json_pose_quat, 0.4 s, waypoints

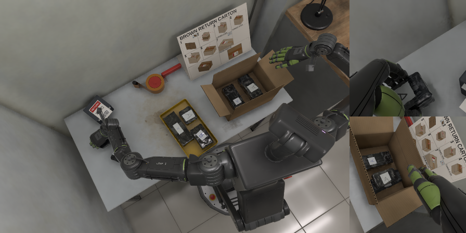R 365 -305 330, -20 -21 -96, 69 66 -29, 30, tips 55 104 74, 27 143 96, 5 153 101, -17 145 97, -40 123 85. L 423 695 59, 13 3 -99, 22 -97 0, 54, tips 16 -13 125, 20 -82 125, 4 -81 125, -13 -80 122, -28 -79 109. Base. Camera -25 319 1482, 29 -3 -96, -31 -95 -6
{"right": {"position": [0.365, -0.305, 0.330], "rotation": [0.053, -0.389, -0.910, 0.135], "gripper": 0.030, "thumb": [0.055, 0.104, 0.074], "index": [0.027, 0.143, 0.096], "middle": [0.005, 0.153, 0.101], "ring": [-0.017, 0.145, 0.097], "little": [-0.040, 0.123, 0.085]}, "left": {"position": [0.423, 0.695, 0.059], "rotation": [0.009, -0.991, -0.112, -0.065], "gripper": 0.054, "thumb": [0.016, -0.013, 0.125], "index": [0.020, -0.082, 0.125], "middle": [0.004, -0.081, 0.125], "ring": [-0.013, -0.080, 0.122], "little": [-0.028, -0.079, 0.109]}, "base": [0.000, 0.000, 0.000]}

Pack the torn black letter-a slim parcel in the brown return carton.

{"right": {"index": [0.026, 0.143, 0.097], "middle": [0.004, 0.153, 0.101], "ring": [-0.018, 0.145, 0.097]}, "left": {"position": [0.422, 0.631, 0.123], "rotation": [-0.002, -0.998, 0.002, -0.066], "gripper": 0.039, "thumb": [0.017, -0.050, 0.115], "index": [0.020, -0.062, 0.123], "middle": [0.004, -0.070, 0.123], "ring": [-0.013, -0.076, 0.121], "little": [-0.028, -0.078, 0.109]}}
